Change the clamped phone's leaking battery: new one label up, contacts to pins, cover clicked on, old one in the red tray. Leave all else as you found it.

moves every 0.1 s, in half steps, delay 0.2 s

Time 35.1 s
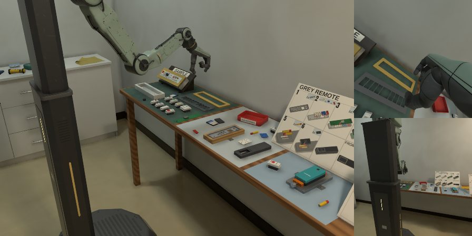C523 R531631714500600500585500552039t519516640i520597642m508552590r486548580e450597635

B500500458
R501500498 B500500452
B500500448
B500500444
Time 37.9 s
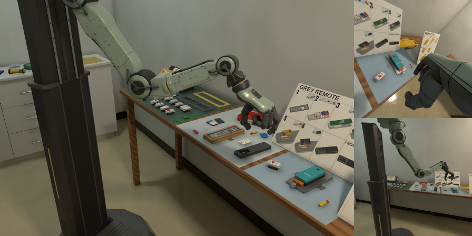C523 R571631517500600500584500446039t519516640i520597642m508552590r486548580e464597555

B511500500
B524500501
B537500501
B546500500
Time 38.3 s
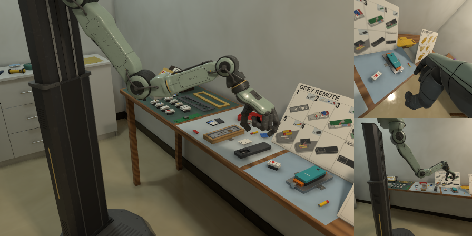C523 R571631514500600500583500445039t519516640i520597642m508552590r486548580e466597553

B550500500
B549500500
B544500500
B535500500
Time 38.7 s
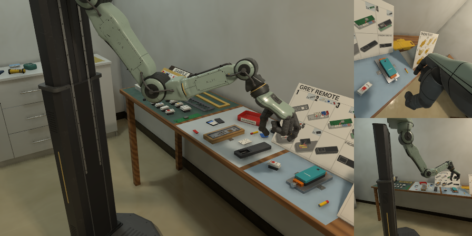C523 R588632503500600500584500445039t519516640i520597642m508552590r486548580e481597543

B522500500
hold
hold
hold
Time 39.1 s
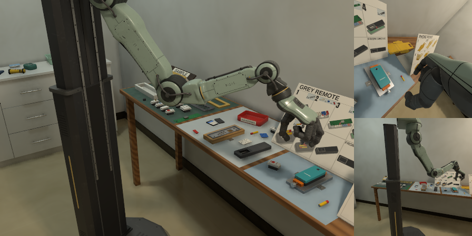C523 R601632494500600500584500445039t519516640i520597642m508552590r486548580e494597534

hold
hold
hold
hold
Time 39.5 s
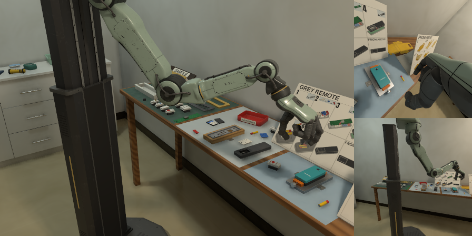C523 R600631495500600500584500445039t519516640i520597642m508552590r486548580e494597534

hold
hold
hold
R511486504500508500500
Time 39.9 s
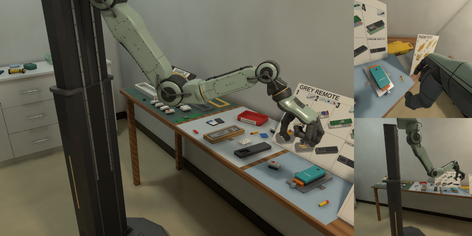C523 R600631495500600500584500445039t519516640i520597642m508552590r486548580e494597534

R523468513500516500500
R533450521500522500500
R538440525500526500500
R543434527500530500500
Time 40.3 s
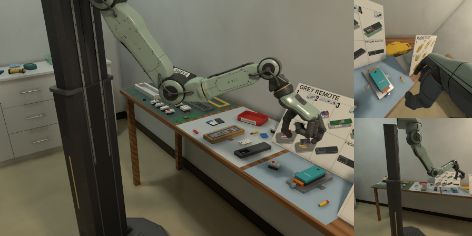C523 R603628496500600500580500440039t519516640i520597642m508552590r486548580e497596535

R545434528499532502500
R540438524499528502500
R533448521500524500500
R524462515500518500500
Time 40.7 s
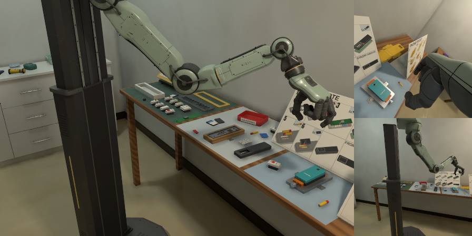C523 R612614501500600500565500424039t519516640i520597642m508552590r486548580e509586538

R517474511498512499500
R509486505
R502494501500502500500
hold
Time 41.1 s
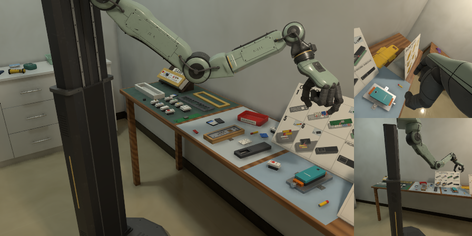C523 R618606505500600500553500415039t519516640i520597642m508552590r486548580e518578541

hold
R500502500
R500506500
R500516500e500516500
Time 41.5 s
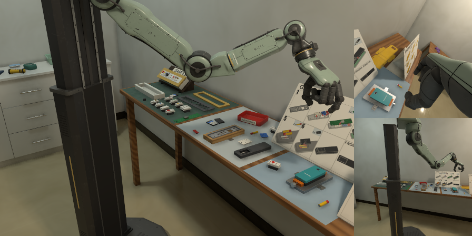C523 R618605505500600500552500415039t519516640i520597642m508552590r486548580e518577541

R500526500e500530500
R500536500e500540500
R500544500e500542500
R500554500e497544501
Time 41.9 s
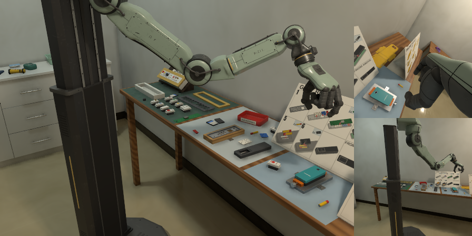C523 R618609505500600500552500415039t519516640i520597642m508552590r486548580e518581541

R500548500e498542499
R500540500e500542500
R500540500e500542500
R500540500e500542500
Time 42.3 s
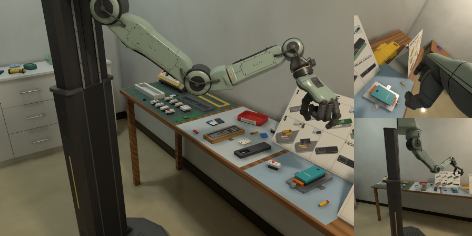C523 R618620505500600500552500415039t519516640i520597642m508552590r486548580e518590541

R500544500e500542500
R500540500e500542500
R498540499e500542500
R500540500e500542500
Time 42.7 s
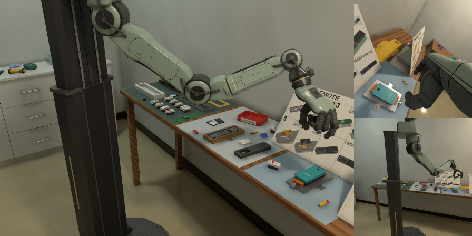C523 R618630505500600500552500415039t519516640i520597642m508552590r486548580e518599541

R500542500e500542500
R500540500e500542500
R500542500e500542500
R500542500e500542500
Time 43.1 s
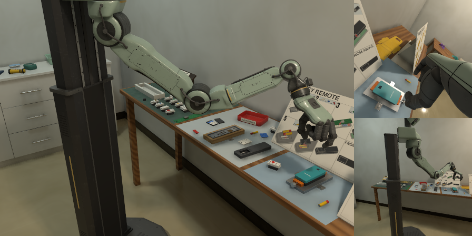C523 R618639505500600500552500415039t519516640i520597642m508552590r486548580e518608541

R500544500e500542500
R500540500e500542500
R500538500e500542500
R500534500e502540501
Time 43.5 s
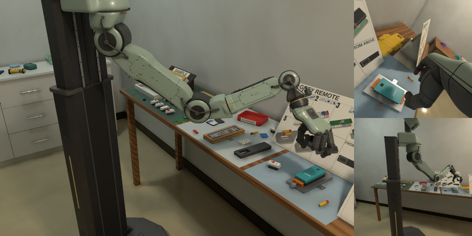C523 R618648505500600500552500415039t519516640i520597642m508552590r486548580e518618541

R498526499e503536499
R500514500e502520501
hold
hold
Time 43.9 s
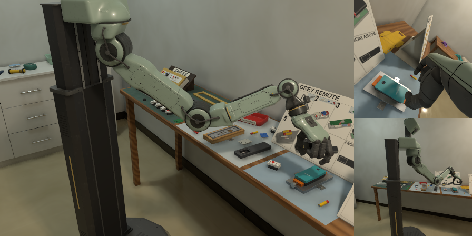C523 R618655505500600500552500415039t519516640i520597642m508552590r486548580e518626541

hold
hold
R502518507t500501498i500499498
R508534514
R510546519t500500499
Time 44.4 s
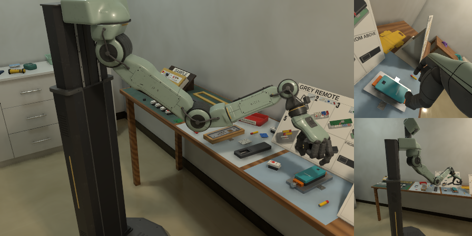C523 R618655505500600500552500415039t519516640i520597642m508552590r486548580e518627541

R511550521
R510554519
R508552514
R505548510
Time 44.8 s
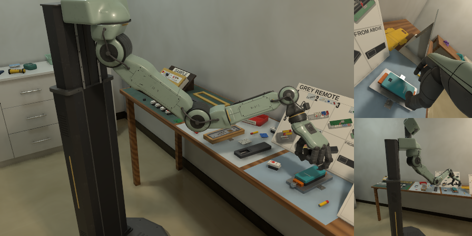C523 R620664509500600500552500415038t519517639i520596640m508552590r486548580e518628543

R504540508
R502530505
R501522503
R500512500
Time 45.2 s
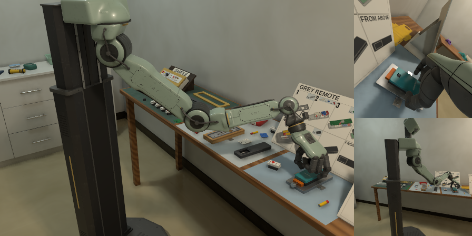C523 R622674511500600500552500415038t519517639i520596640m508552590r486548580e517629544

R500504500
hold
hold
Rt501502497i501498497
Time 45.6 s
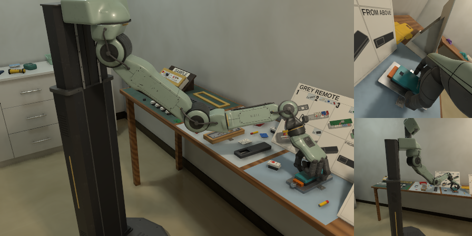C523 R622678511500600500552500415038t519517639i520596640m508552590r486548580e517629544

Rt502505492i502495492
Rt502505492i502495492
Rt501504493i501496494
Rt500498503i501496498
Rt500503502r500500499
Rt501513499i502490498m500500497r500500497
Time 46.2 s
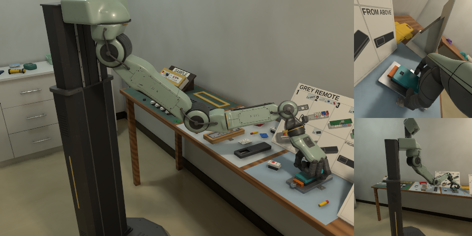C523 R622678512500600500552500415030t521522630i522590631m508552590r486548580e517629544

Rt502523493i503483494m500499496r500500496
Rt502525492i503481493m500500496r500500496
Rt502524490i503479491m500500496r500500496
Rt503524489m500500496r500500497
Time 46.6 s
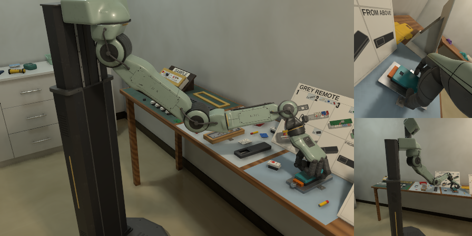C523 R622677512500600500552500415028t521523632i523587631m508552587r487548577e517629544

Rm500500496r500500497
Rm500500496r500501497
hold
Rm500500496r500501497
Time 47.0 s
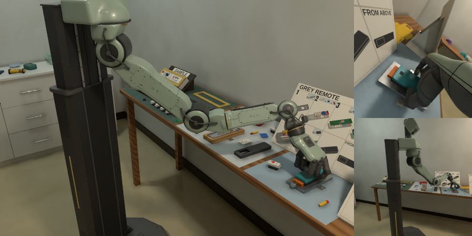C523 R622677512500600500553500415027t521523631i522587631m508552582r487548573e517630545

hold
R501496498
R501492498m500502499r500501498
R501488498
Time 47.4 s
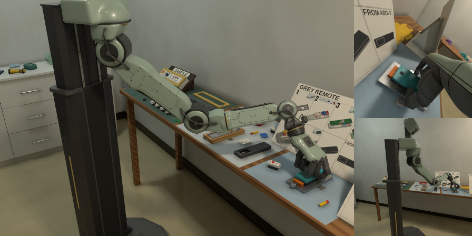C523 R622677512500600499553499415028t522523630i522587631m508552577r486550569e517630545

R501482498
R501480498500500500500
R501478498
R498486499
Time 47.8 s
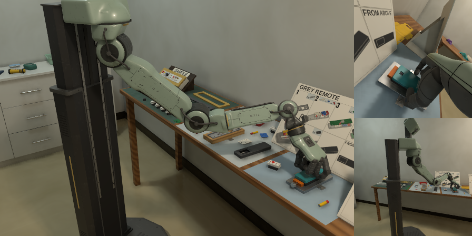C523 R622677512500600500553500415028t522523630i522587631m508554576r486551567e517630544

R499492497
R499490497
R498486499
R496484499
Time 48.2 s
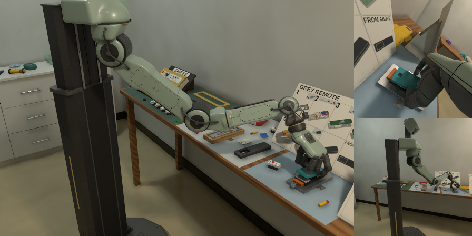C523 R622673512500600500553500415028t523523630i523587631m508554576r486551567e517629544

R497482501
R499476504
R498466512
R490466533
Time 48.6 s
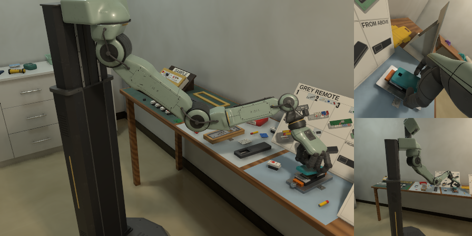C523 R622670511500600500553500415028t523523630i522587631m508554576r486551567e518629544

R483472556
R479484580
R474494599
R468504610
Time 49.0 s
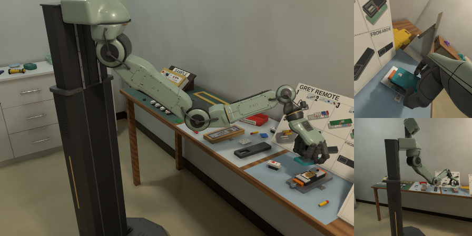C523 R620663518500600500553500415028t523523630i522587631m508554576r486551567e517629548

R468512610t500523491r500501500
R476542581
R487570546
R496576518
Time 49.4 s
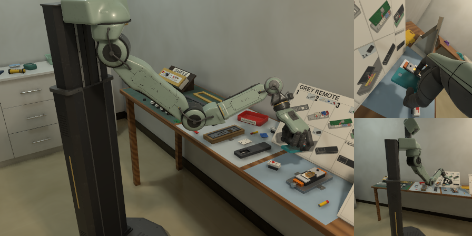C523 R614663541501600499553499415028t523523630i522587631m508554576r486551567e513634559

R501564503
R499548497
R498532499
R500516500
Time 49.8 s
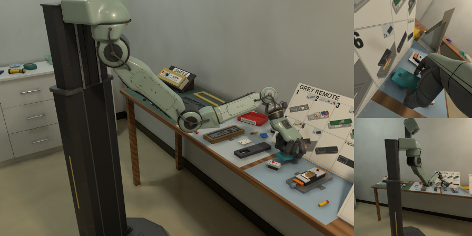C523 R612678547500600500553500415028t523523630i522587631m508554576r486552567e509638561

hold
hold
hold
Rt500512496i502489496
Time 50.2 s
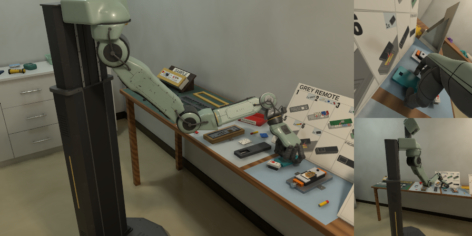C523 R612682547500600500553500415028t523523630i522587631m508554576r486552567e508639561

Rt500499500i500499500
Rt500499501i500501500
Rt499499502
Rt499499503i499502500
Rt496495508i498506506m500499506r500498505
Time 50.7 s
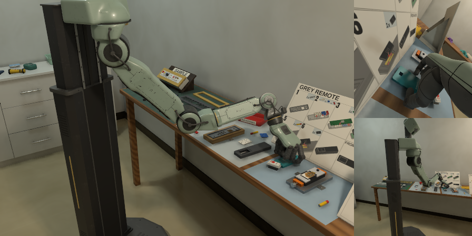C523 R612683547500600500553500415029t522523631i522588631m508554576r486552567e508639561

Rt497496506i498506507m500500507r500499506
Rm500500507r500499506
Rm500500507r500499506
Rm500499506r500499506
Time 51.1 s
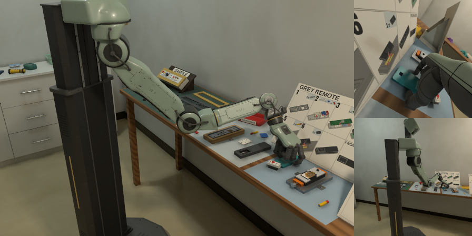C523 R612682547500600500553500415036t519518638i520594637m508554582r486550572e508639561

Rt499499499r500499504
R500496500t500498499r500499502
R500490500t501498499m500500501
R500484500t502500499r500500501
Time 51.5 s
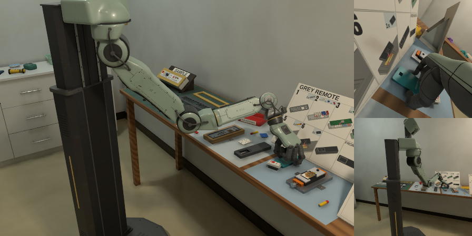C523 R612682547500600500553500415036t518518637i520594638m508553589r487549579e508638561

R500478500
R500472500
R500466500
R501460498
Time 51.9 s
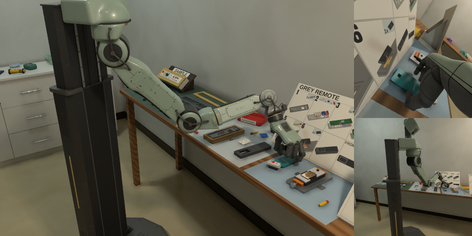C523 R612678547500600500553500415037t520518636i520594638m508553589r487548580e508638561

R501452492
R500444483
R502448460
R504464431
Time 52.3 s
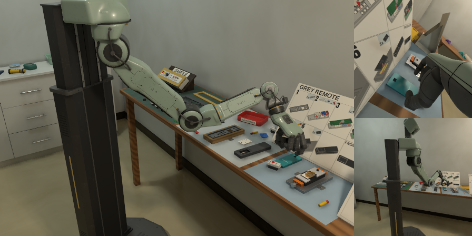C523 R612669546500600500553500415037t520518636i520594638m508553589r487549580e510637561

R504482414
R503494412
R502498420
R504500433
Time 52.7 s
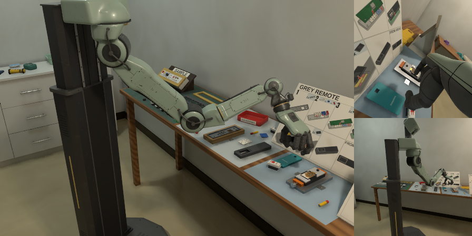C523 R613662531500600500553500415037t520518636i520594638m508553589r487549580e512635555

R504500450500500500500
R502500467
R499500480
R500500489
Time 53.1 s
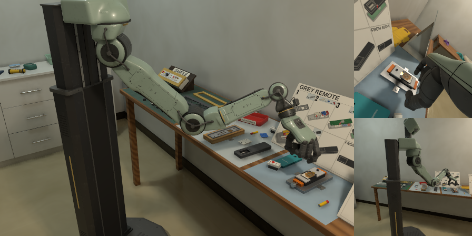C523 R613662517499600500553501415037t520518636i520594638m508553589r487549580e513634548

R500500494
hold
hold
hold
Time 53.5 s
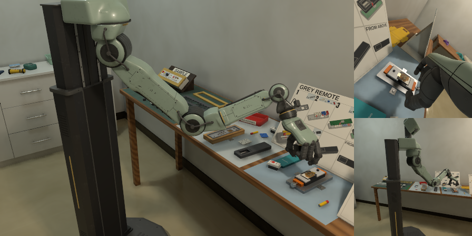C523 R613662515500600500553500415037t520518636i520594638m508553589r487549580e513634546

R507510494t501504494i501497494
R514522486t502505492i502495492
R517530483t501505494i501496494
R517532483t501504498i501496498
R514534484
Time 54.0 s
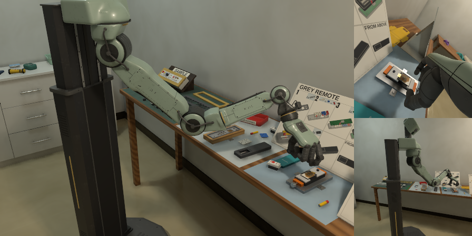C523 R615664514499600500553500415031t521521631i521591632m508553589r487549580e514633545

R511534487t500499502i500499500
R510532491t500503499i501495498m500500499r500500498
R507530494499502497500t500498499i500499500m500499500r500499500
R504526495t500501499r500500501
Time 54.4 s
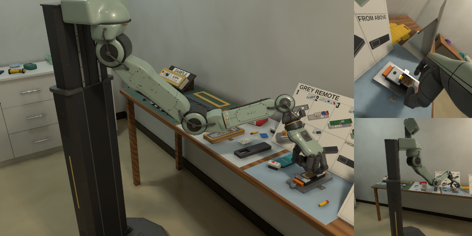C523 R618672510499600500553501415026t522525630i522587630m508553589r487549580e515632544

R501520498m500500501r500500501
R500510500
hold
hold
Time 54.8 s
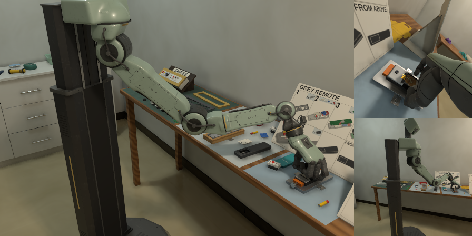C523 R619678509500600500552500415025t522525629i522586630m508552590r487548580e515632544

hold
Rt500504500i500497500
Rt501505500i501495500
hold
Rt500503500i500495500
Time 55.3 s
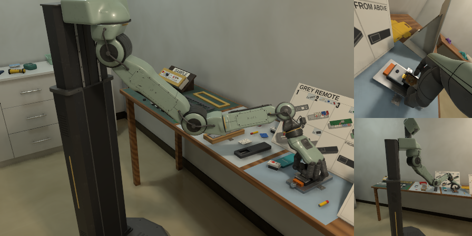C523 R619678509500600500552500415022t522528629i522584630m508552590r487548580e515632544

Rt500498499i500495500
Ri500495500
Rt500497500i501495500
Rt500501500i500499499
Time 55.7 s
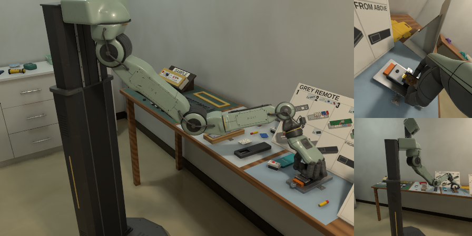C523 R619678509500600500552500415017t522529629i523578630m508552590r487548580e514632544

Rt500504499i500497498m500500498r500500498
Rt500504499m500500497r500500497
Rt500504499i500496499m500500496r500500497
Rm500500497r500501497
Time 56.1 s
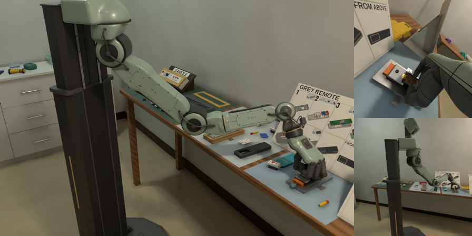C523 R619678509500600500552500415017t522529629i523577630m508553589r487548579e515632544

Rt500504499i501494498m500500497
Rt500504498i501493497r500501498
hold
Rt501505497i502491496m500500498r500500498
hold
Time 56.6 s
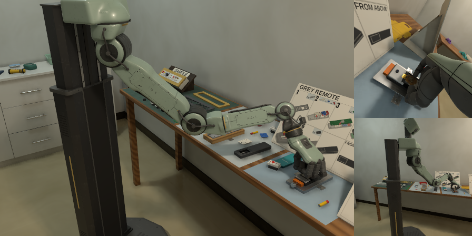C523 R619678509500600500552500415015t522531629i523578631m508553584r486550575e514632544

Rt501506497i502490496m500500498
hold
Rt500507496i501489495m500500499r500500499
hold
Rt501509496i502488495m500500499r500501498
hold
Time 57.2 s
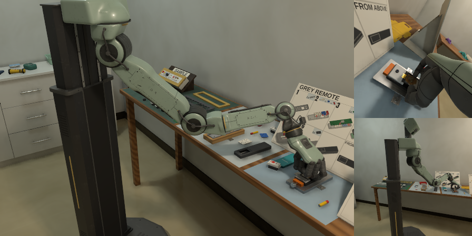C523 R619678509500600500552500415015t522531630i523578631m508553582r487549573e514632544

Rt501510495i503487494m500501498
hold
Rt500511495i502486493r500500499
hold
Rt500512494i502485492m500500499r500500498
hold
R501500498t501513494i503484492m500500498r500501499
R501498498
R503496499t501515493i503483491m500500498r500501499
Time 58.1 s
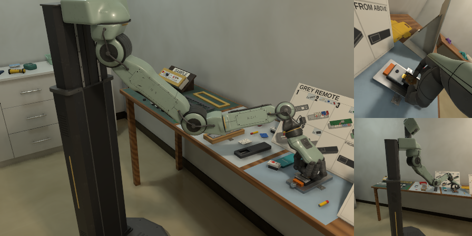C523 R619678509500600500552500415016t523531630i524578631m508554578r486551569e514632544

R503494499
R503492499
R503490499
R502488501
R502486501
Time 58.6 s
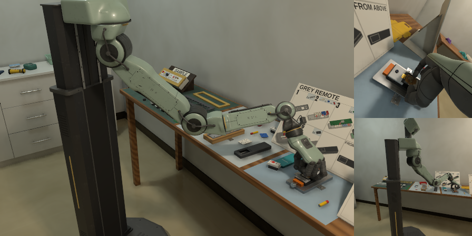C523 R619678509500600500552500415016t523531630i524577631m508554576r486552568e515632544

R500488500
R500492500
R500490500
R500486500
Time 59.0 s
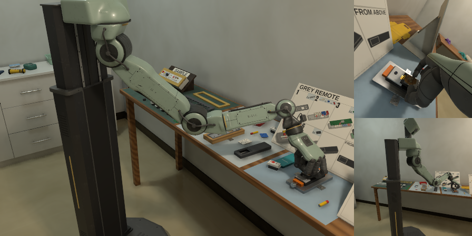C523 R619675509500600500552500415016t523531630i524577631m508554576r486552568e515632544

R500484500
R500480500
R500474500
R500468500
